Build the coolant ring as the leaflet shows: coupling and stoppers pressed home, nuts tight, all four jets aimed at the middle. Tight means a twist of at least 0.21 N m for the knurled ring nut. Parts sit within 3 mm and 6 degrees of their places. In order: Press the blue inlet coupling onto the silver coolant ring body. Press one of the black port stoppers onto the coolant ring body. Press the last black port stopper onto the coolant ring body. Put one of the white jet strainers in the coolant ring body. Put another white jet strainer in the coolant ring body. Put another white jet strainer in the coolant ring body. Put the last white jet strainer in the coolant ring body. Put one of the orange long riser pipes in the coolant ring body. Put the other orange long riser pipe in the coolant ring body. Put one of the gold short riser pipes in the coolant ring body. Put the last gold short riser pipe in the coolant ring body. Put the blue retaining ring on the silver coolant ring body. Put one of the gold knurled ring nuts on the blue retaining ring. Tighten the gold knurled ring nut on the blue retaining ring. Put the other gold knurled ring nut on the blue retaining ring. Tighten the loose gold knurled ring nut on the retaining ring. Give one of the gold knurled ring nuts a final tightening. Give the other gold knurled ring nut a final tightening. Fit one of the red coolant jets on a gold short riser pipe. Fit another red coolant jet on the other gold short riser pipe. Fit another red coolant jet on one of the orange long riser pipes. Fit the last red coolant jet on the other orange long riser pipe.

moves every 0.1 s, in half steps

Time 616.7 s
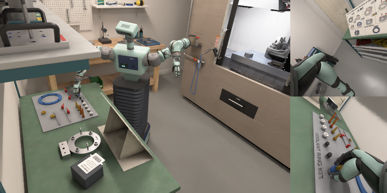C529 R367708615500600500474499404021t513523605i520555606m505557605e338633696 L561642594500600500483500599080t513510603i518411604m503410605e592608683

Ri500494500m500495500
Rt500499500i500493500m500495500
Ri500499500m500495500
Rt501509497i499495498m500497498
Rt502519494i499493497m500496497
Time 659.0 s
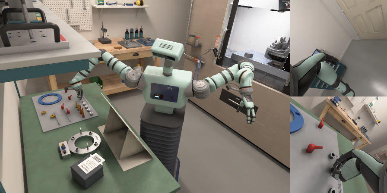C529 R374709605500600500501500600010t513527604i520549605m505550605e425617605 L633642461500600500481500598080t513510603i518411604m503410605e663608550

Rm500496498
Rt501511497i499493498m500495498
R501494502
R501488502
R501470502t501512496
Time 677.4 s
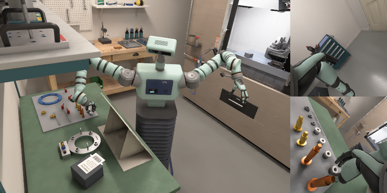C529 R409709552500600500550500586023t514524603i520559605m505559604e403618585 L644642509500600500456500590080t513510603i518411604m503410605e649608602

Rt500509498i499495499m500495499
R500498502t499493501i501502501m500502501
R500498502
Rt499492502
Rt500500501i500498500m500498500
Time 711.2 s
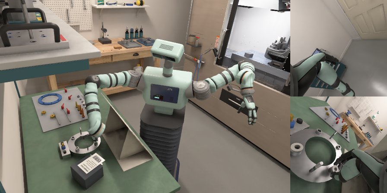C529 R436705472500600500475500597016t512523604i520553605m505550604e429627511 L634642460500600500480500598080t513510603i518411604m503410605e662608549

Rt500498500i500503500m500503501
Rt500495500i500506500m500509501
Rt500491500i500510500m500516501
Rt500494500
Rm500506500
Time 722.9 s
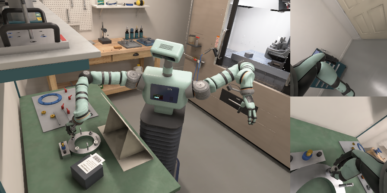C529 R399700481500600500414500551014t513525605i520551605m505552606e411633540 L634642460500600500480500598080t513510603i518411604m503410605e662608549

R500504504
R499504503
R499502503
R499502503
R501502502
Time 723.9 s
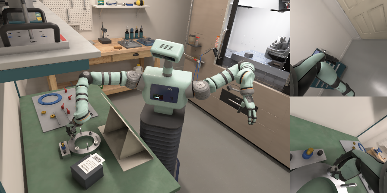C529 R399703481500600500414500551014t513525605i520551605m505552605e411634540 L634642460500600500480500598080t513510603i518411604m503410605e662608549

hold
hold
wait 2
R501500502
R501502502
R501504502
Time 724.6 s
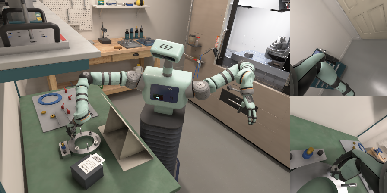C529 R399703482500600500414500551014t513525605i520551605m506552605e411635539 L634642460500600500480500598080t513510603i518411604m503410605e662608549

R501506502
R501506502
R501504502
R501502502
Rt502512497
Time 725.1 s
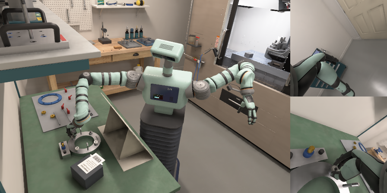C529 R399705482500600500414500551014t513525605i520551605m506552605e411635539 L634642460500600500480500598080t513510603i518411604m503410605e662608549

Rt502513496i499495498m499493498
Rt502514496i499494498
hold
hold
R501498502t500514495
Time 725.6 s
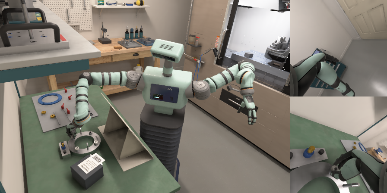C529 R399705481500600500414500551013t514526605i521551605m505551605e411635539 L634642460500600500480500598080t513510603i518411604m503410605e662608549

hold
hold
hold
R501498502
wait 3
Rt500509498i499496499m500495498
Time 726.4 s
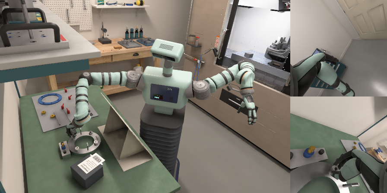C529 R399705481500600500414500551013t513526604i521551605m505552605e411635539 L634642460500600500480500598080t513510603i518411604m503410605e662608549

Rt500503500i500499500m500498500
Rt500499500i500501500m500501500
Rt500499500i500501500m500502500
Rt500499500i500502500m500502500
Rt500498500i500503500m500502500
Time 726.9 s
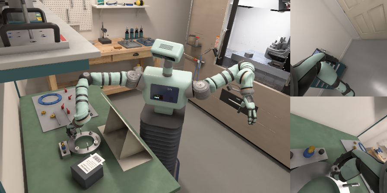C529 R399705481500600500414500551017t513524605i521553605m505554605e411635539 L634642460500600500480500598080t513510603i518411604m503410605e662608549

Rt500494500i500507500m500506500
Rt500491500i500510500m500509500
Rt500493500
Ri499505500
hold
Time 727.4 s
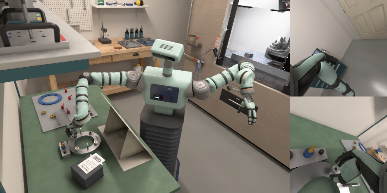C529 R399705481500600500414500551035t513516605i520564605m505563606e411635539 L634642460500600500480500598080t513510603i518411604m503410605e662608549

hold
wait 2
R499492503
R501474502
R500452504500504500500
R500434516500514500500
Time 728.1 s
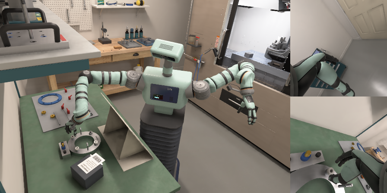C529 R398698482500600500415500553036t513515605i520564605m505563606e411633540 L634642460500600500480500598080t513510603i518411604m503410605e662608549

R497428533500526500500
R494444560500534500500
R491464582500536500500
R490482592502538499500
R490492596502538499500
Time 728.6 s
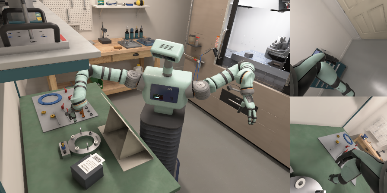C529 R396687501500600499436501577036t513515605i520564605m505563606e410626553 L634642460500600500480500598080t513510603i518411604m503410605e662608549

R490496596503538501500
R490498596503540501500
R490498596502540499500
R491498598502538499500
R491498598502538499500
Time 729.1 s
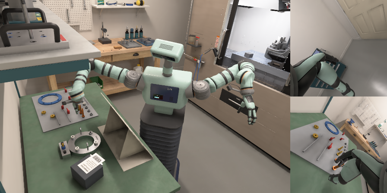C529 R394687527500600499468500595036t513515605i520564605m505563606e411622572 L634642460500600500480500598080t513510603i518411604m503410605e662608549

R491498598502538499500
R490498596502538499500
R490498596502540499500
R490498596500538500500e526492561
R491498593500538500500e528496560
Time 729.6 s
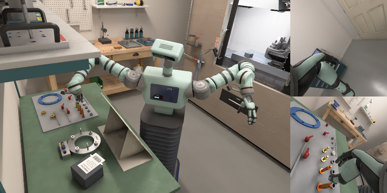C529 R391687553500600499504501600036t513515605i520564605m505563606e417618590 L634642460500600500480500598080t513510603i518411604m503410605e662608549

R492498595502538499500
R490498596503538501500
R491498593501536502500
R493504588500536500500e526502540
R493520576500534500500e516512530
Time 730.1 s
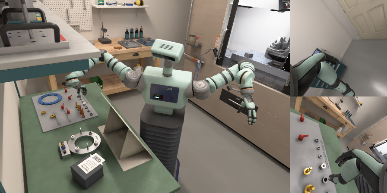C529 R388689578500600499539500592036t513515605i520564605m505563606e426617604 L634642460500600500480500598080t513510603i518411604m503410605e662608549

R494536557500530500500e505518518
R496546534503520501500e496522505
R499546514503510501500
R501538502
R502528499
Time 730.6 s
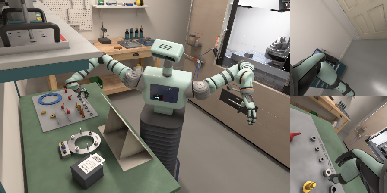C529 R387701584500600501551499586036t513515605i520564605m505563606e425622605 L634642460500600500480500598080t513510603i518411604m503410605e662608549

R503514501
hold
hold
hold
hold
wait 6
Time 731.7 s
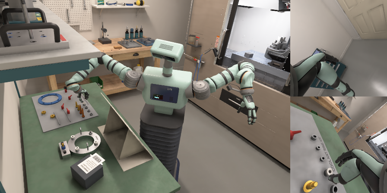C529 R388702584500600501551499586036t513515605i520564605m505563606e424623604 L634642460500600500480500598080t513510603i518411604m503410605e662608549

R501508502t500503500i500496500m500497500
R499520503498500501500t500506499i500498499m500498499
R499524503t500503500i500498500m500498500
R501522502i500499500e491498487
R503516501e490494485
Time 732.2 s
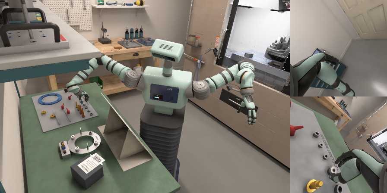C529 R387708585500600500551500586030t513519605i520561605m505561605e422624602 L634642460500600500480500598080t513510603i518411604m503410605e662608549

R503510501e494496489
R501504502
hold
hold
hold
Rt500506500i500495500m501495500
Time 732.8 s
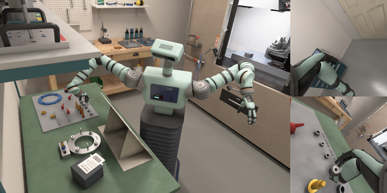C529 R387710585500600500551500586030t513519605i520560605m505561605e422623601 L634642460500600500480500598080t513510603i518411604m503410605e662608549

hold
Ri500495500m500494500
Rt500505500i500495500m500494500
Rt500505500i500495500m500494500
Rt500503500i500495500m500497500
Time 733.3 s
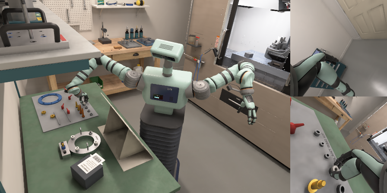C529 R387710585500600500551500586016t513525605i520553605m506553606e422623601 L634642460500600500480500598080t513510603i518411604m503410605e662608549

Rt500500499i500495500m500500499
Rt500505499i500499500m500497499
Rt500511497i500497499m500494498
Rt501514497m499493498
Ri499496498
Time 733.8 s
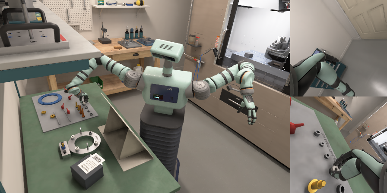C529 R387710585500600500551500586013t513526605i520551606m505553606e422623601 L634642460500600500480500598080t513510603i518411604m503410605e662608549

hold
R503492501i499495498m500493497
R503480501e504486498
R501460502
R502440499500498500500
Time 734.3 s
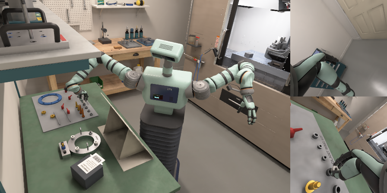C529 R387704585500600500551500586013t514526605i520551605m505553606e423621602 L634642460500600500480500598080t513510603i518411604m503410605e662608549

R502424499500496500500t500512496
R508418482500496500500t500514495i499495498m500492497
R520424453501494497500t500515495i499494498m500491497
R528444429501492497500e495490487
R534470411500492500500e481506476
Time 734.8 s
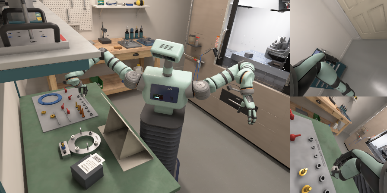C529 R392686573500600500545500589013t514527605i520551605m506553606e426614602 L634642460500600500480500598080t513510603i518411604m503410605e662608549

R539488402500492500500m499491496e470512464
R540494401499494498500
R540496401499494498500
R540498401499492498500
R540498401500492500500
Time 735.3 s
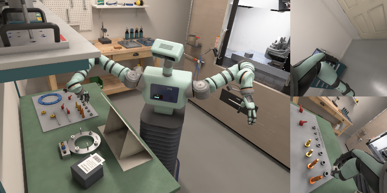C529 R403685546500600500539500592013t514527605i520551605m506553606e417618589 L634642460500600500480500598080t513510603i518411604m503410605e662608549

R540498401500494500500
R540496401499494498500
R540496401497492499500
R540498401497492499500
R541498403497494499500e491516407
